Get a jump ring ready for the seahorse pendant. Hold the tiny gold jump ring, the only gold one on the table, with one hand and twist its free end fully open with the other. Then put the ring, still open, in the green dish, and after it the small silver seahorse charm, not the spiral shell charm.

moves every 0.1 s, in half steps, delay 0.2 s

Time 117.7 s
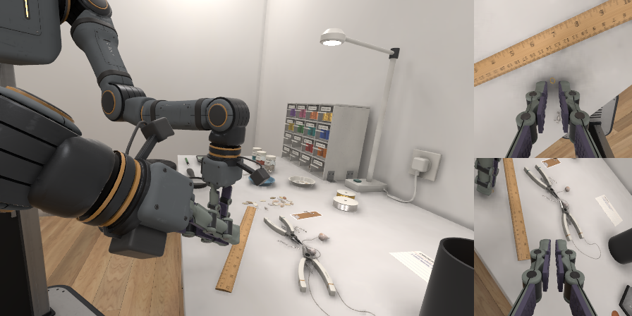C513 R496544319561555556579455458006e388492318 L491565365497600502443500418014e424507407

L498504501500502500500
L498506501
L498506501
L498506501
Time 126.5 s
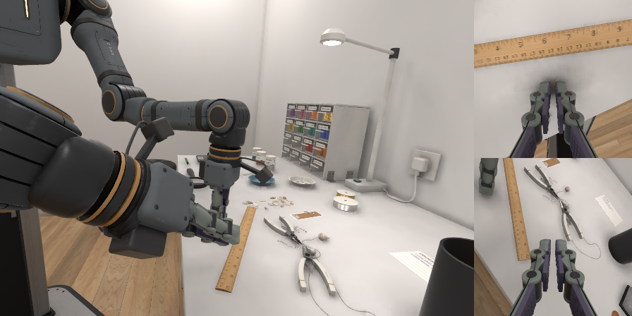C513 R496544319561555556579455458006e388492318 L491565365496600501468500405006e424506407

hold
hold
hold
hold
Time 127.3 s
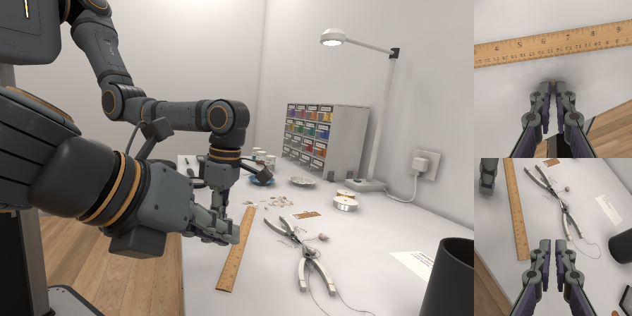C513 R496544319561555556579455458006e388492318 L491565364496600501468500405006e424506407

L498498501500488500500
L498500499
L498502501500498500500
L498502501
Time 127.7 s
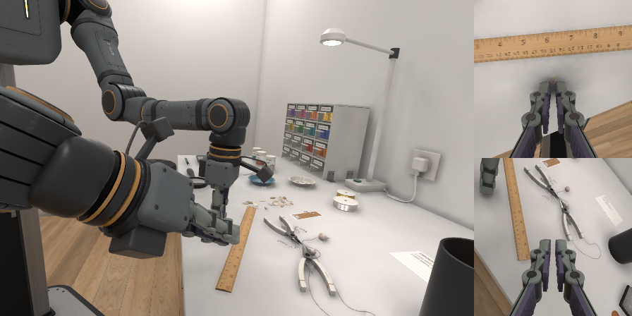C513 R496544319561555556579455458006e388492318 L491565364496600501474500403006e424506407

hold
hold
hold
hold
L500500500500506500500
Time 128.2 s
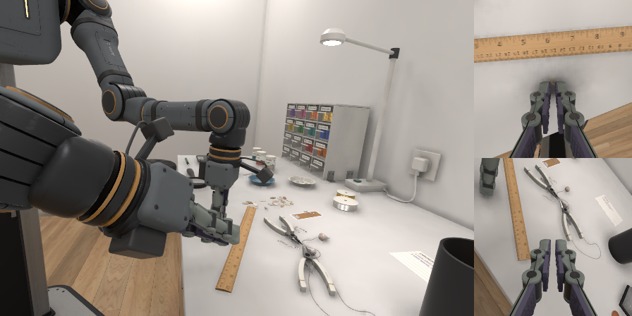C513 R496544319561555556579455458006e388492318 L491565364496600501475500403006e424506407

L500500500500510500500
hold
L498498501500504500500
hold
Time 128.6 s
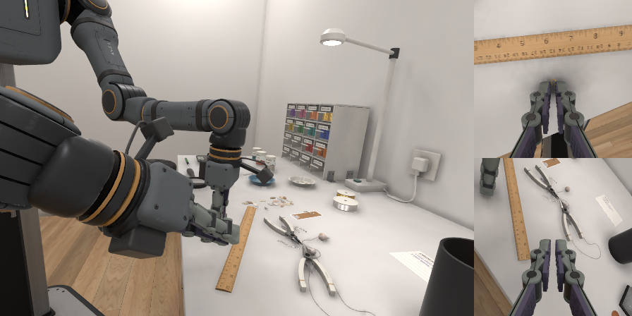C513 R496544319561555556579455458006e388492318 L491566364496600501472500404006e424506407

hold
hold
hold
hold
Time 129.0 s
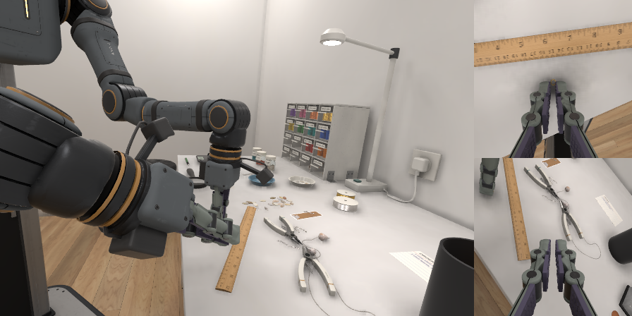C513 R496544319561555556579455458006e388492318 L491566364496600501470500405006e424506407

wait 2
L498494499
L498492501
L499492502500496500500
L499496504500494500500
hold
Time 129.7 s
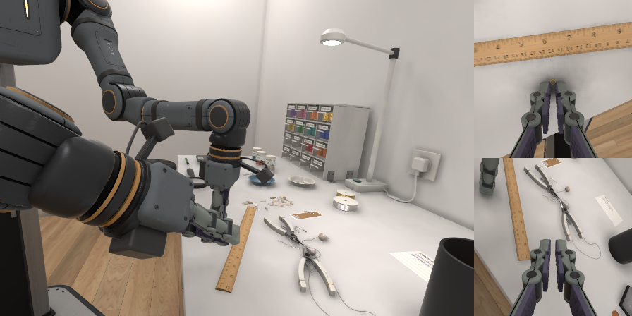C513 R496544319561555556579455458006e388492318 L491565364496600501470500405006e424506407

L498500501
hold
L498502501
hold
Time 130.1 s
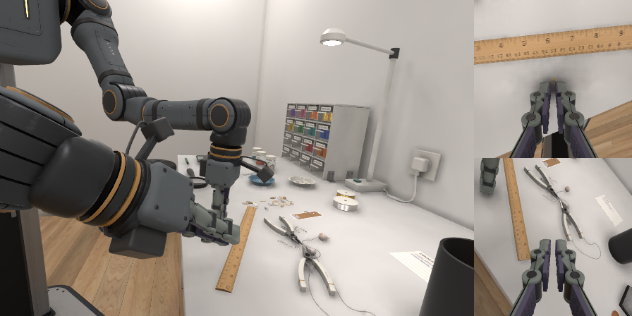C513 R496544319561555556579455458006e388492318 L492565365496600501473500404006e424506407

L498502501
hold
hold
L498500499500506500500
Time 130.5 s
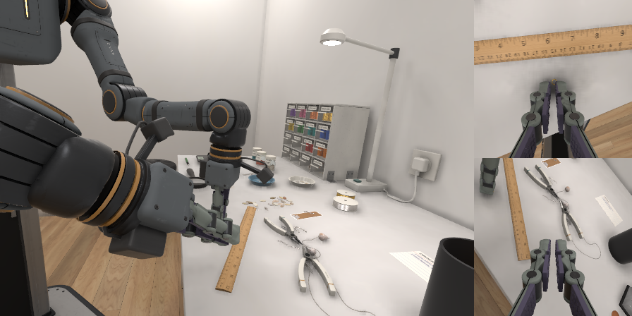C513 R496544319561555556579455458006e388492318 L491565365496600501473500404006e424506407

L498500499500514500500
hold
hold
L498500501500502500500
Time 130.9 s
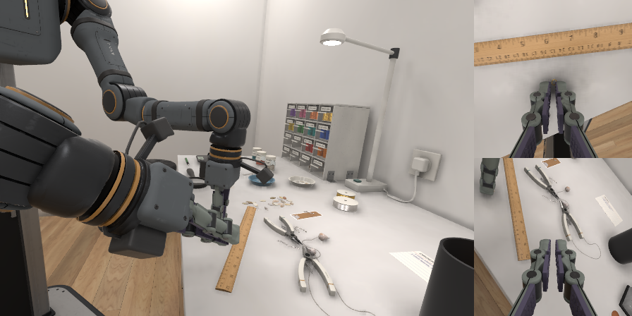C513 R496544319561555556579455458006e388492318 L492565365496600501469500405006e424506407

hold
hold
L498500501500500500494
hold
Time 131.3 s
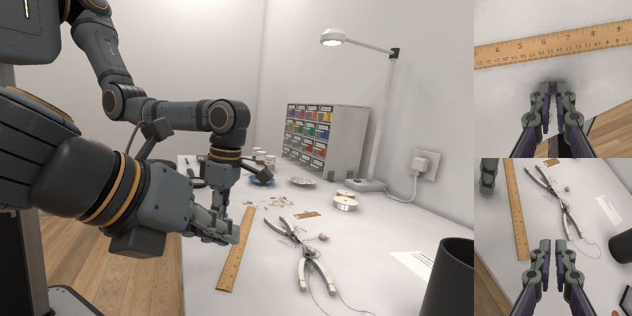C513 R496544319561555556579455458006e388492318 L492565365496600501467500406006e424506407

hold
hold
hold
hold
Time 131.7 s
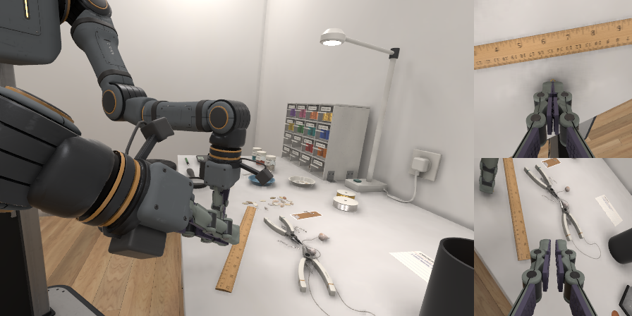C513 R496544319561555556579455458006e388492318 L491566365496600501466500406000e424506407

hold
hold
L498494501
L498490501
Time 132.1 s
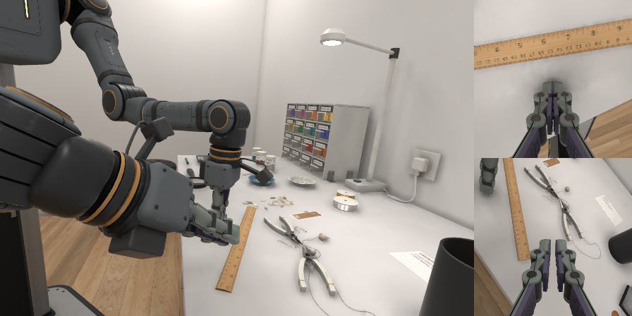C513 R496544319561555556579455458006e388492318 L491566365496600501467500406000e424506407

L498486501
L498486499
hold
hold
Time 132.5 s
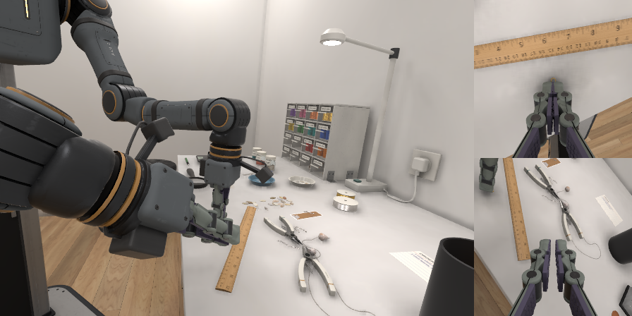C513 R496544319561555556579455458006e388492318 L491565365496600501467500406000e424506407

hold
L499498502500510500514
L499498502498522499500
L499498502498536499500
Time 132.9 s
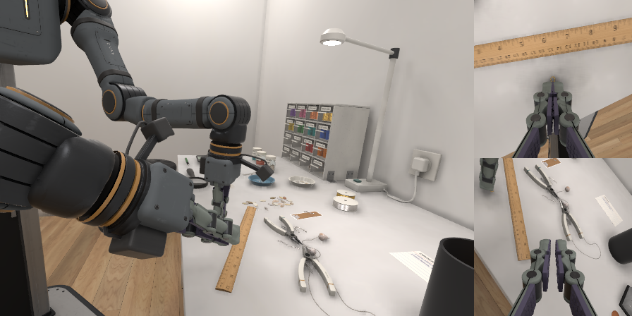C513 R496544319561555556579455458006e388492318 L492564365496600501466500406000e424506407

L500498500498546499500
L502496501499558498500
L504496501499570498500
L502498501499578498500
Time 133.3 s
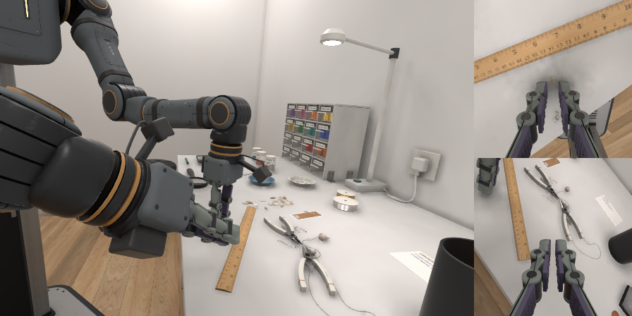C513 R496544319561555556579455458006e388492318 L492564365496600501445499417014e424506407

L502498501499582498500
L502500501498582499500
L501500502498582499500
L503500503499576498500
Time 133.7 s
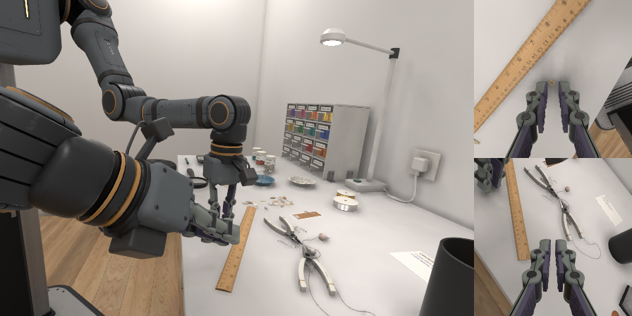C513 R496544319561555556579455458006e388492318 L493564365498600501412499453014e424506407

L501498502501570498500
L502498501501562498500
L500498500501556498500
L500500500500546500500
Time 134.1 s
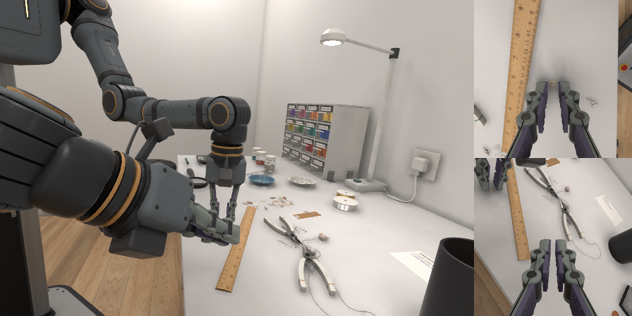C513 R496544319561555556579455458006e388492318 L494564365499600502400499499014e424506407

L500500500500538500500
L502498501500528500500
L499498502501520498500
L499498502501512498500
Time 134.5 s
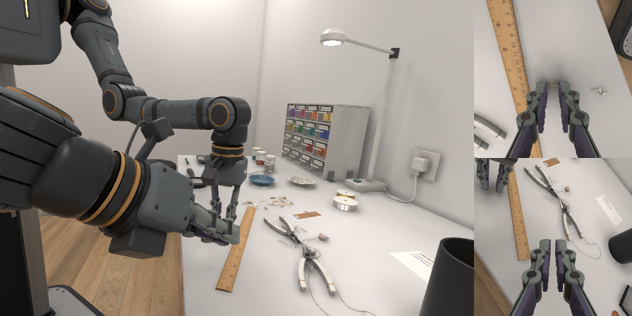C513 R496544319561555556579455458006e388492318 L494564365500600502404499528014e424506407

hold
hold
hold
L496498501500500500494
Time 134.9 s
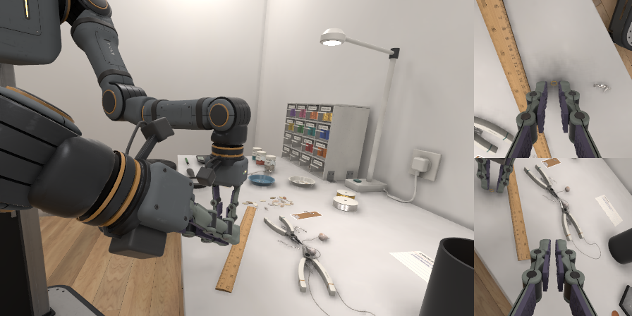C513 R496544319561555556579455458006e388492318 L494564365501600502406500535014e424506407

hold
L498500501
hold
hold
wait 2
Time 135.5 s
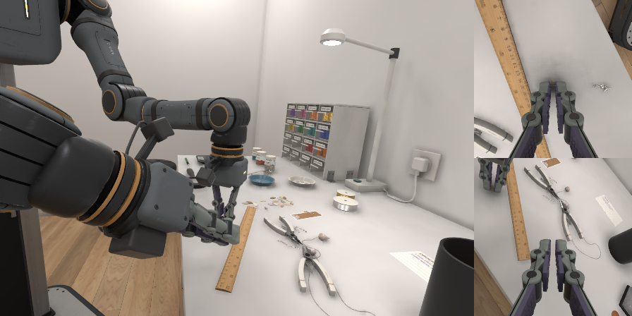C513 R496544319561555556579455458006e388492318 L494565365501600502406500535006e424506407

hold
L498500499
hold
L498500499
L498500501
L498502501
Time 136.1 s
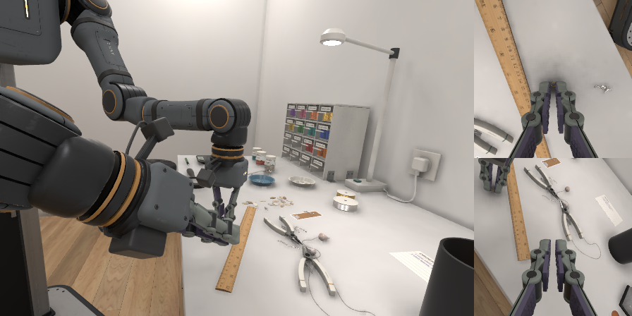C513 R496544319561555556579455458006e388492318 L494565365501600502406500535006e424506407

hold
L498500501
hold
hold
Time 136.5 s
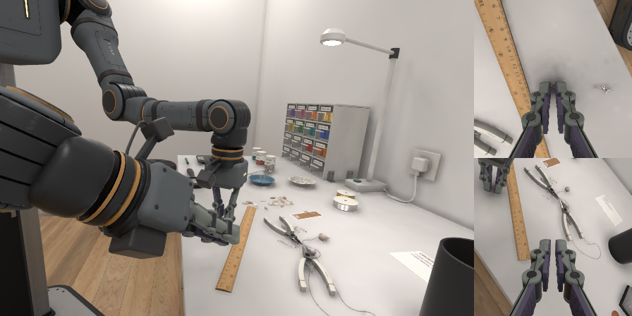C513 R496544319561555556579455458006e388492318 L494565365501600502406500535006e424506407

L496500501
hold
hold
hold
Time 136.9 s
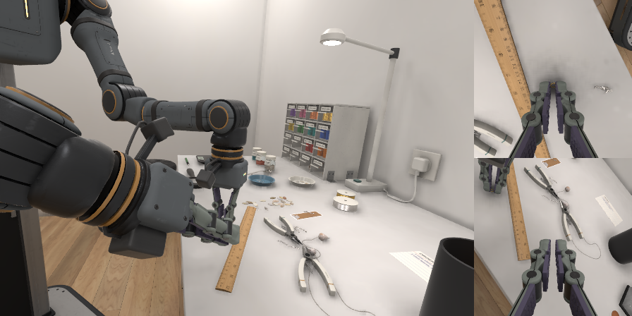C513 R496544319561555556579455458006e388492318 L494565365501600502406500535006e424506407

L496500501
hold
L495500503
hold
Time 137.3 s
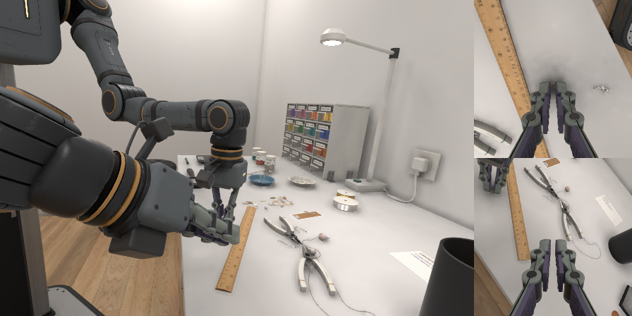C513 R496544319561555556579455458006e388492318 L494566365501600502406500535006e424506407

hold
hold
hold
L498496501500500500505
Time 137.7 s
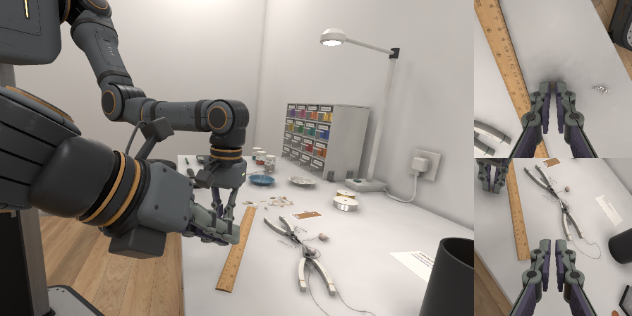C513 R496544319561555556579455458006e388492318 L494566365501600502406500535006e424507407

L498492501500498500500
L499492502500490500500
L499492502500482500500
L499496502500484500500
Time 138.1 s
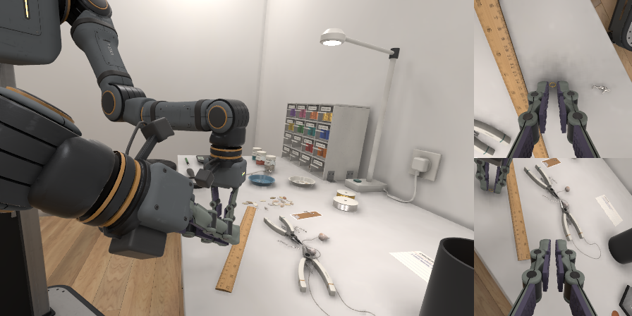C513 R496544319561555556579455458006e388492318 L494565365501600502406500535011e424507407

L499496502
hold
hold
L498498501
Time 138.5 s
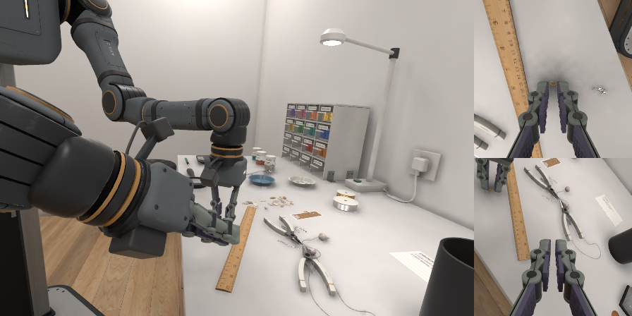C513 R496544319561555556579455458006e388492318 L494565365500600502404500527011e424507407

hold
hold
L498498501500500500497
hold
L499498502
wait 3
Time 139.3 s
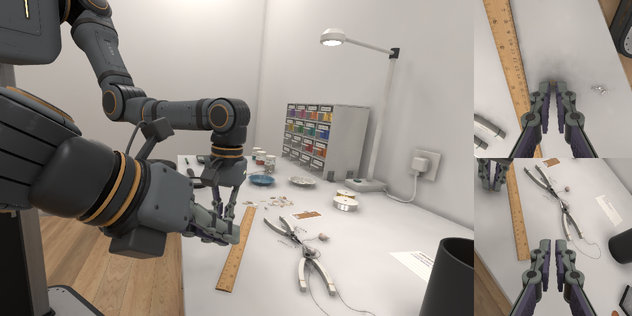C513 R496544319561555556579455458006e388492318 L494565366500600502404500527007e424507407

L498500501
hold
hold
L498500499
hold
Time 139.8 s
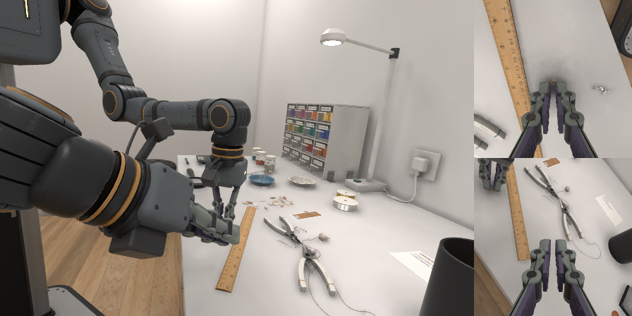C513 R496544319561555556579455458006e388492318 L494565366500600502404500527006e424507408

L498500499
L498500501
hold
hold
